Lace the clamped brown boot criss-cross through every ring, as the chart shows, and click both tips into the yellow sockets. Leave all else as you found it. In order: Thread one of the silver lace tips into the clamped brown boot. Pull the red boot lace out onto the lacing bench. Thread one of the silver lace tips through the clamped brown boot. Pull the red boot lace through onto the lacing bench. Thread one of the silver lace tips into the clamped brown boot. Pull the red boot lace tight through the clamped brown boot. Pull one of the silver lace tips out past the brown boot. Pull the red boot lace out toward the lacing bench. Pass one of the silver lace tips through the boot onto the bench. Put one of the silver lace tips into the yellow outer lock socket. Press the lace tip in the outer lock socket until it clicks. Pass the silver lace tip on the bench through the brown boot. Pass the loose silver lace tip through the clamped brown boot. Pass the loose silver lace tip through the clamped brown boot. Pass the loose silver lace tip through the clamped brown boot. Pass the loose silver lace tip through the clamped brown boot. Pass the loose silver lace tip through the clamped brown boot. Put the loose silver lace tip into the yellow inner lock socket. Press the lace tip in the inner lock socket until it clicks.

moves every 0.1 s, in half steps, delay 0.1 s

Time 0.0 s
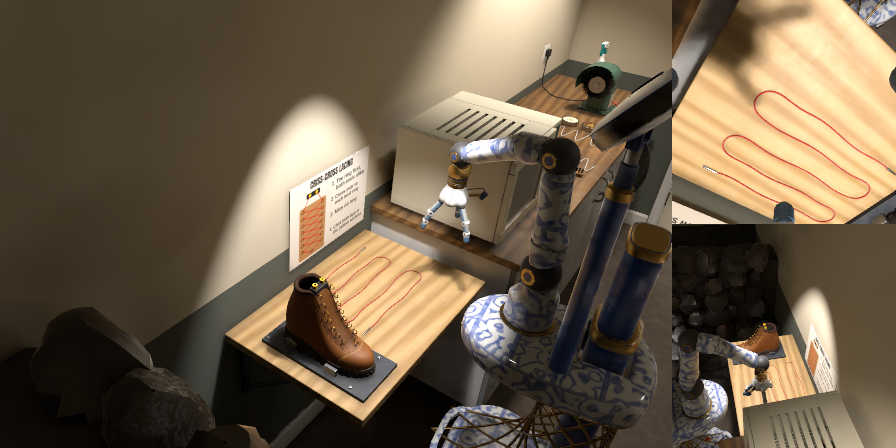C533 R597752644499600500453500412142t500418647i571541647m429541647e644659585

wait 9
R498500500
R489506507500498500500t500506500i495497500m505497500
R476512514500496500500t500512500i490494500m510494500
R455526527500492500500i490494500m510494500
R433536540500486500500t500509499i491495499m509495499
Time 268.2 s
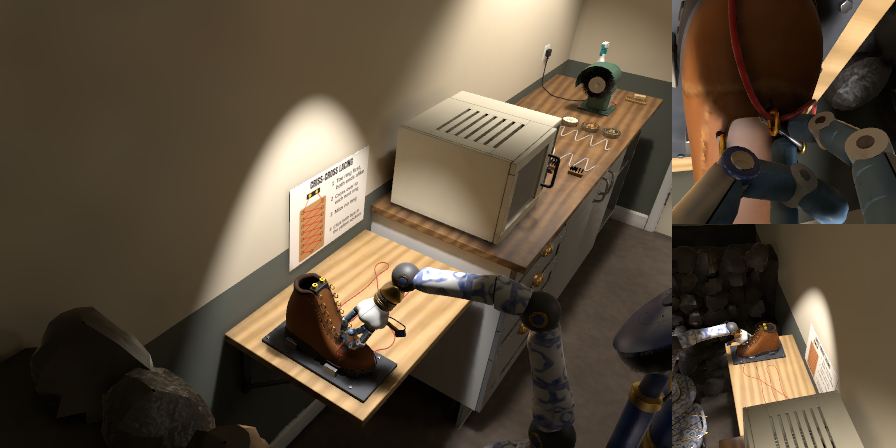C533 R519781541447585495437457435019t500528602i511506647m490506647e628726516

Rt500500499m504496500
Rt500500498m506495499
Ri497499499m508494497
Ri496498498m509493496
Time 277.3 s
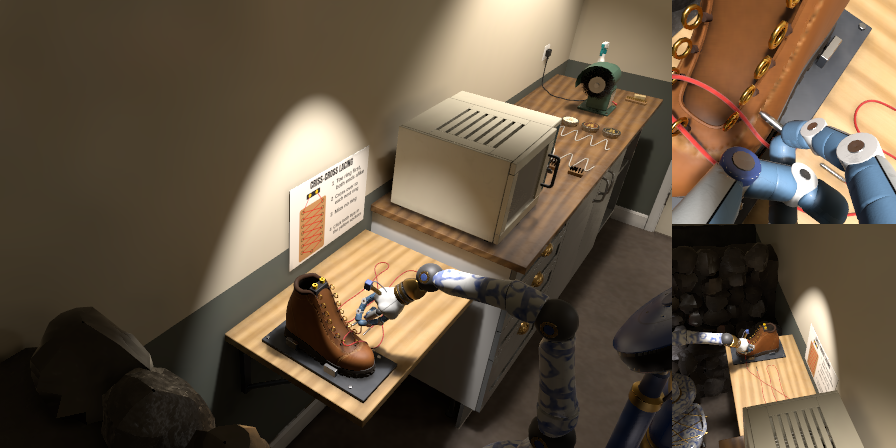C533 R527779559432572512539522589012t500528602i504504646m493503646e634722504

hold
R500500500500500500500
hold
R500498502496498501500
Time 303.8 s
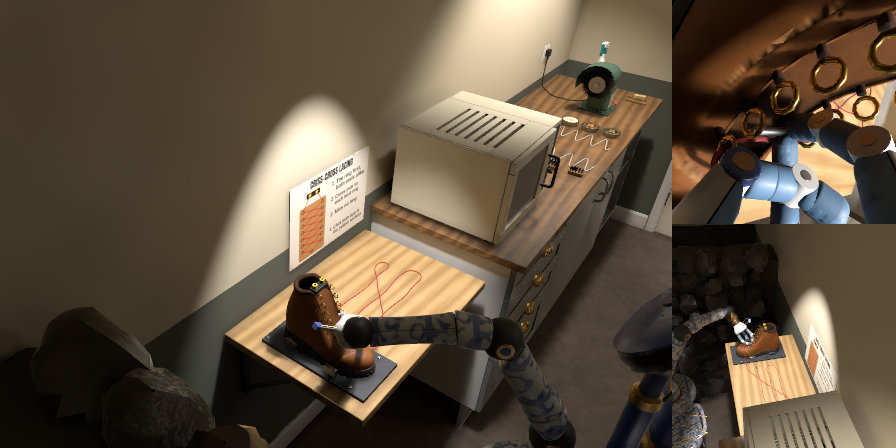C533 R518780548493568573557443559016t500528600i512504645m495504645e603733499

R496500501t500500502i494495501m502496500
Ri490497500m500496500
Ri489500500m498498500
Ri487501498m497499499
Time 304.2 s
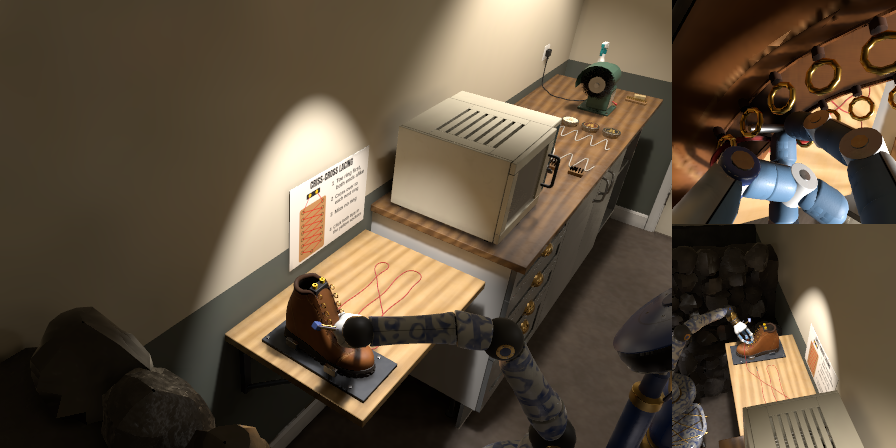C533 R518779548493568573558443559013t500528602i509503648m496501646e603733498

Rt500500499i487501497m498501499
R500502502t500500498i491499496m498503498
Ri497498496m501504498
Ri503498498m503502499
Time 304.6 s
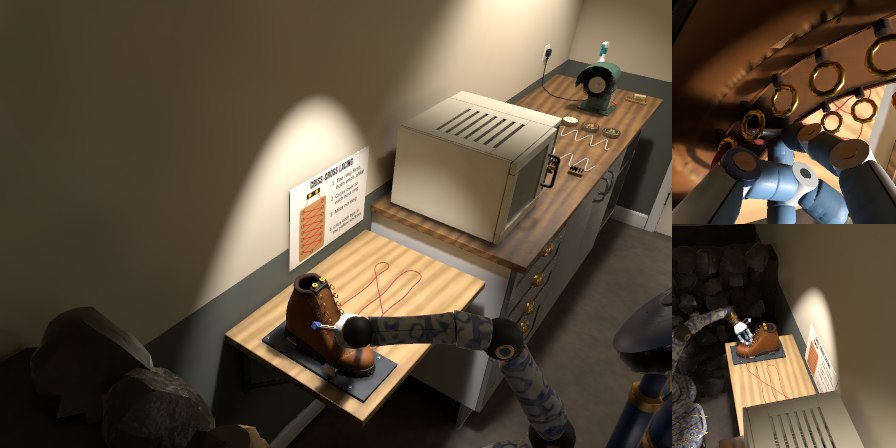C533 R518780548493568573557443559013t500528601i501506647m491502645e603733499

Ri505498499m504501500
Rt500500501i506499501
Rt500500502i508499502m503498501
Ri505499502m504497501
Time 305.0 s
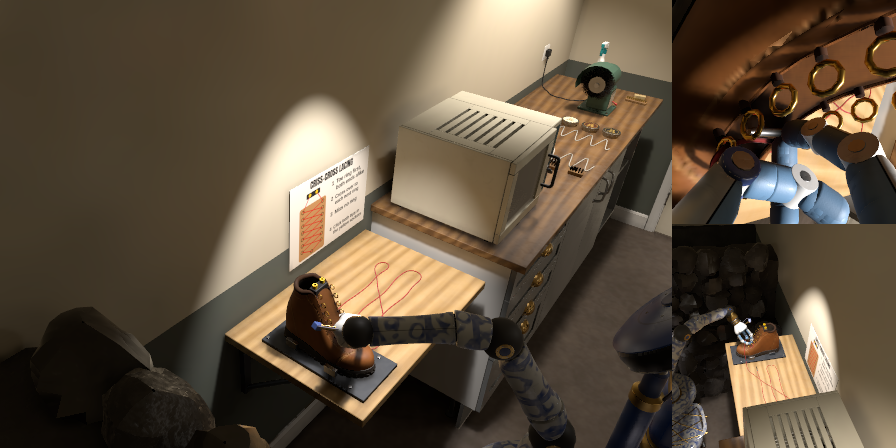C533 R518780548493568573557443559013t500528601i506504646m494504645e603733499

Rm505497501
Rm504497500
Rt500500499i500500501m503497498
Rt500500498i498500500m501499497
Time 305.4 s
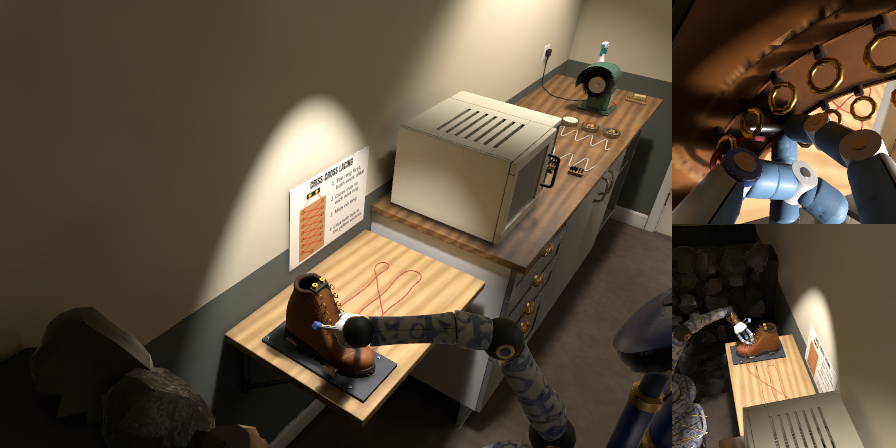C533 R518779548493568573557443559013t500528602i509504647m496502647e603733499

Ri496499500m500500498
Ri494499499m499501499
Ri494499497
Rt500500501i494498496
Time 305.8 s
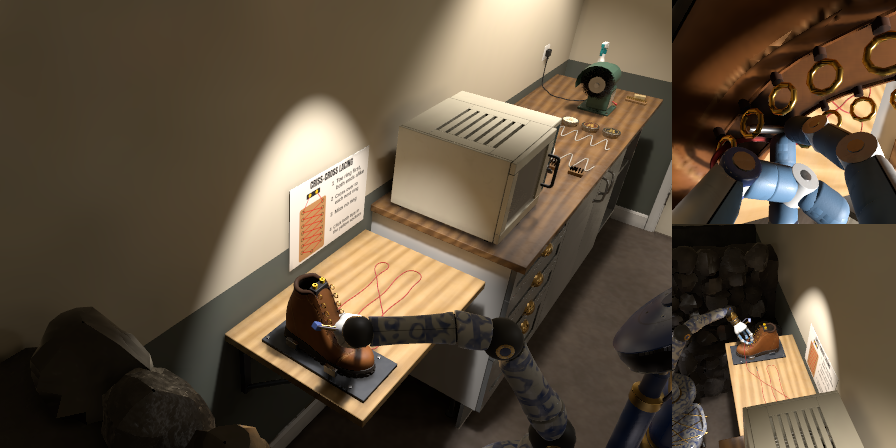C533 R518779548493568573557443559013t500528600i507505648m494503646e603733498

Rt500500502i495497495
Ri499498498
Ri504499501m502500499
Ri507500503m504500498
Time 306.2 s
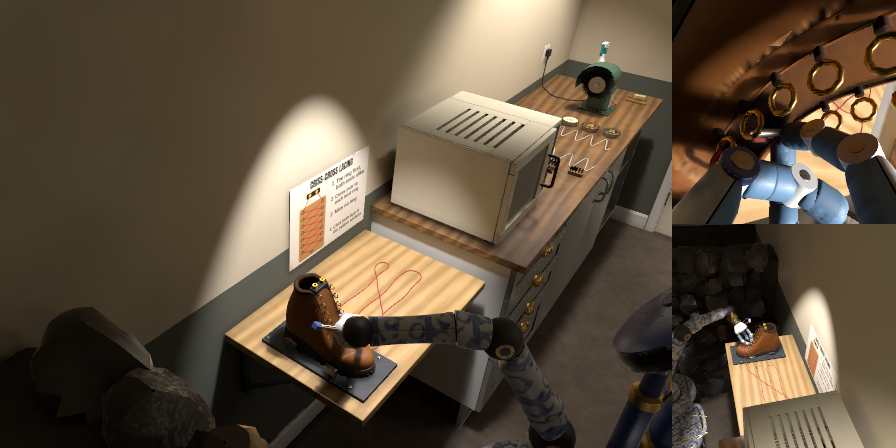C533 R518780548493568573557443559012t500528602i504504645m493503646e603733499

R500500500t500500499i509500504
R502498500t500500498i509500504m503499498
Ri507500504m500499500
R500498500i503499502
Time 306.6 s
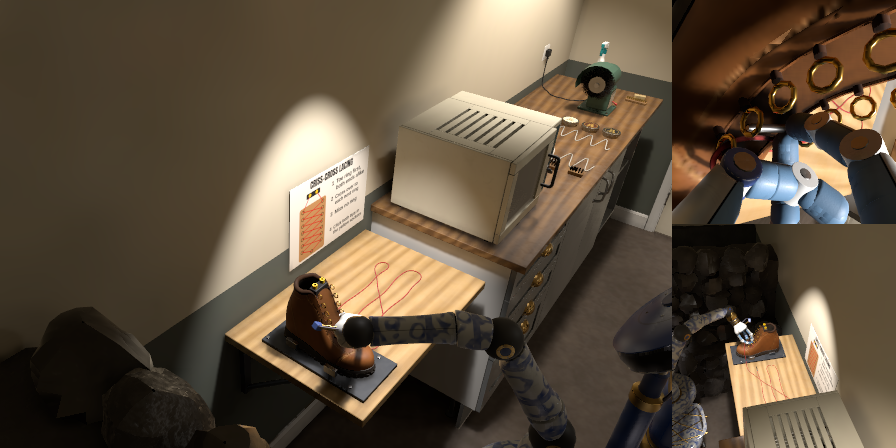C533 R518779548493568573557443559014t500528601i511504648m497503644e604733498

Ri498499500m498500501
Rt500500501i493498497
R500500500t500500502i492498496
hold
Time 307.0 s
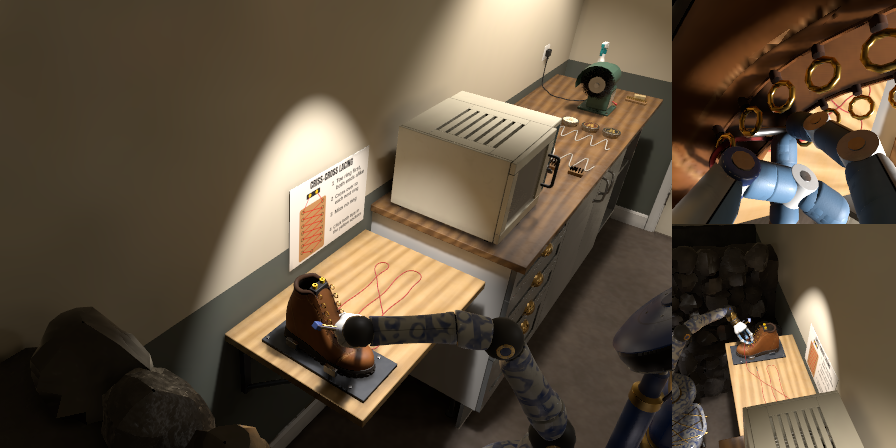C533 R518779548493568573557443559014t500529601i509504648m495503645e604733498

hold
hold
Rt500500499
R502496500t500499498
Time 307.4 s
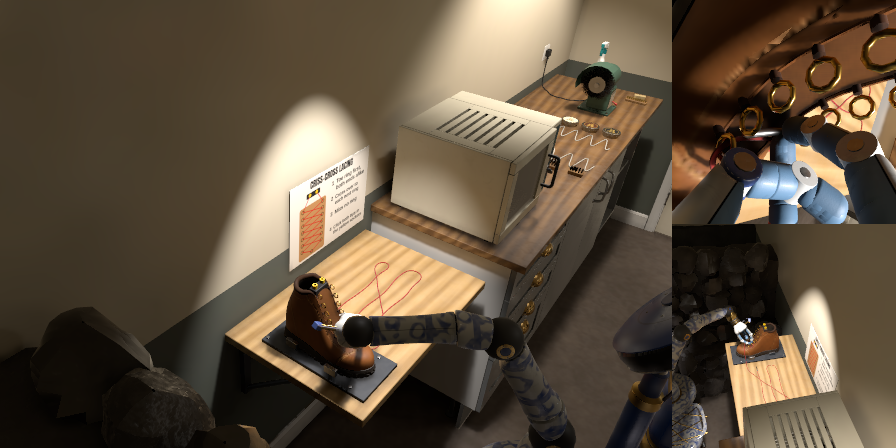C533 R518779548493568573557443559013t500528602i507503647m493503646e604733498

R505492497
R509486494499500502500
R511484495498502509500
R515484501496506517500t500501501
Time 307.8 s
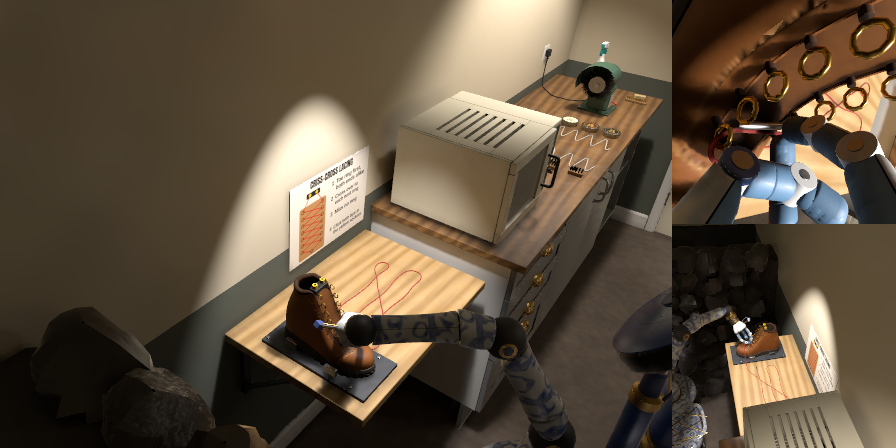C533 R519777547492569572558444559012t500528600i507503647m493503646e605732498

R514486507492508527500
R512488509488508529500t500501502
R510490508489506523500
R505494505493504514500
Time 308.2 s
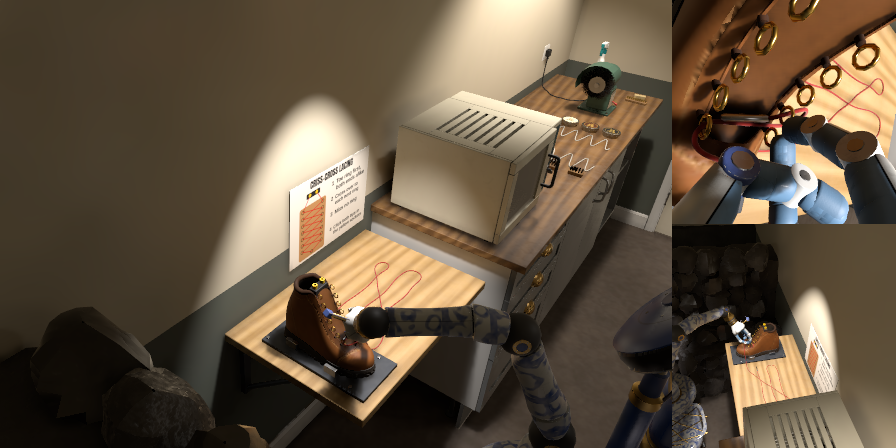C533 R522775548483571569570459559013t500528602i507503647m493503646e612728498

R503496503497502507500t500500499
Rt500499498
R500500500
hold
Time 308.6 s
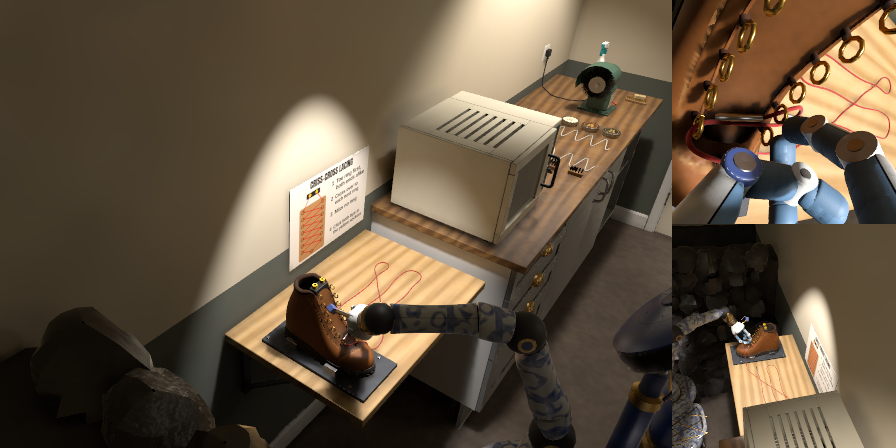C533 R522774549481571568572464559013t500528601i507503647m493503646e615727498

hold
Rt500500501i503503499m495504501
Rt500501501i504503499
Rt500501502i505503500
hold
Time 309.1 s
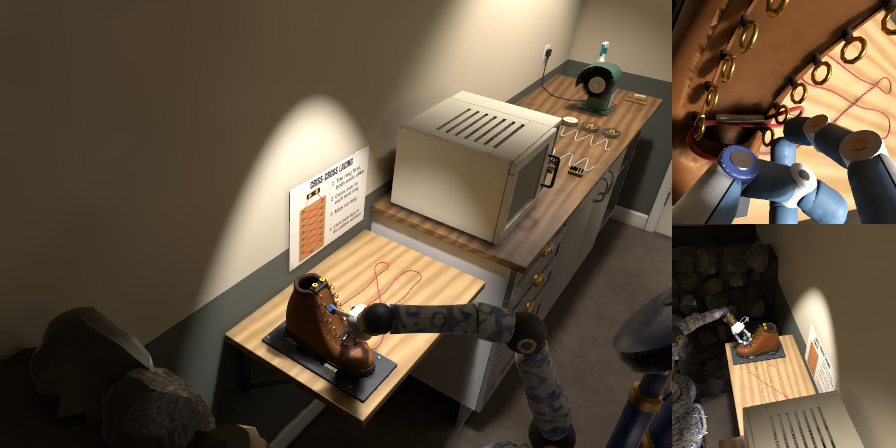C533 R522774549481571568572464559016t500528601i508505646m491505646e615727498

hold
Rt500500498
Rt500499498
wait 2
R501500504497496503500
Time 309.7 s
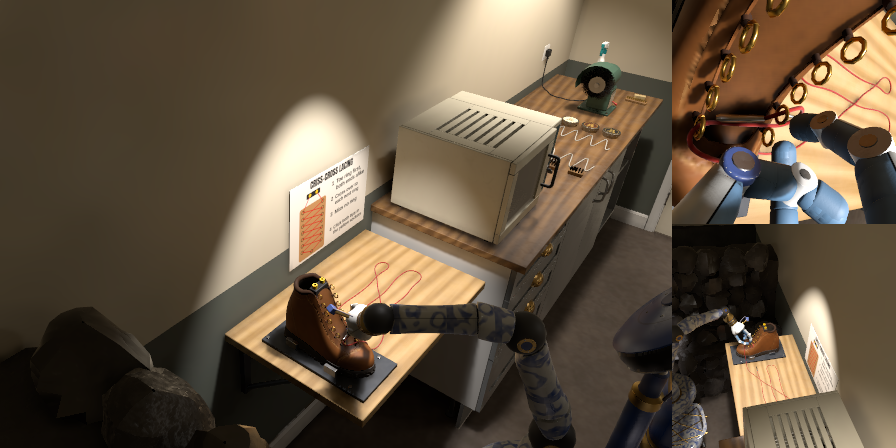C533 R522774549481571568572464559020t500528601i512506647m488507647e615727498

R503498505491488506500t500500501
R508498508484476512500t500501501
R509498510479466517500t500501502
R511498512476458522500
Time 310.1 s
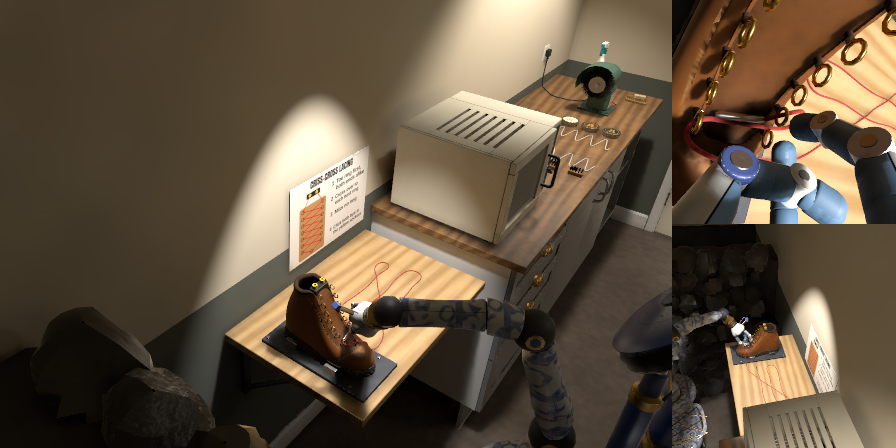C533 R522774550469575559567472569021t500528602i512506647m488507647e620725498

R511498512475454526500
R513496513478454530500t500500499
R509496514483456531500t500499498
R507498513488464527500
